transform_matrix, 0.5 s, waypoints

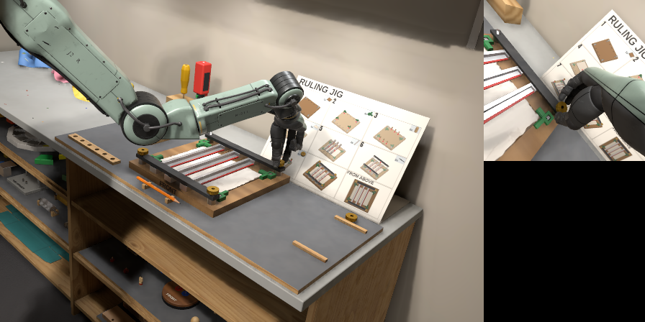R 718 -252 843, -1 -1 -100, 95 31 -2, 30, tips 20 32 148, 31 80 150, 8 81 150, -13 49 79. Base. Camera -349 -937 1406, 72 55 -42, 64 -76 12
matrix: -0.315 0.949 -0.013 0.718 0.949 0.315 -0.014 -0.252 -0.009 -0.016 -1.000 0.843; gripper: 0.030; thumb: 0.020 0.032 0.148; index: 0.031 0.080 0.150; middle: 0.008 0.081 0.150; ring: -0.013 0.049 0.079
base: 0.000 0.000 0.000

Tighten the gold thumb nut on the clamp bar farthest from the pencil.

matrix: -0.571 0.821 -0.011 0.718 0.821 0.571 -0.004 -0.252 0.003 -0.011 -1.000 0.841; ring: -0.013 0.049 0.080
